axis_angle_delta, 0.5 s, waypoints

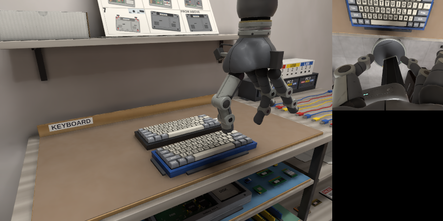R 355 -96 167, -1 0 -100, -38 -93 0, 71, tips 0 -48 175, 30 124 157, 0 46 177, -30 125 157. Base. Camera 203 349 352, 61 -71 -35, -76 -65 -2

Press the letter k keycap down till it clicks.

done
